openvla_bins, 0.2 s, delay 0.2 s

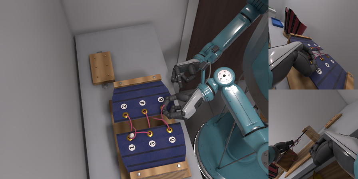R 177 -15 1013, -21 84 -50, -98 -17 13, 0, tips 21 44 80, 18 47 124, 6 44 74. L 91 60 884, -92 6 40, 17 -85 51, 0, tips 18 -38 107, 21 -50 108, 7 -46 62. Base. Camera 1674, -3 -52 -85

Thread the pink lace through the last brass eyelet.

128 128 128 128 128 128 0 128 128 128 128 128 128 128 128 128 128 128 128 128 128 128 0 128 128 128 128 128 128 128 129 128 128 128 128
